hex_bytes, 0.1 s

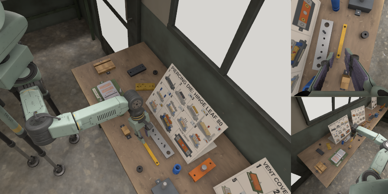R 19 979 445, 21 95 -23, -72 -1 -69, 30. Base. Camera 1892, 2 82 57, 100 -3 0

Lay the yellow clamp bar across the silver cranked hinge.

8798078897CC8168A8BF4800800800
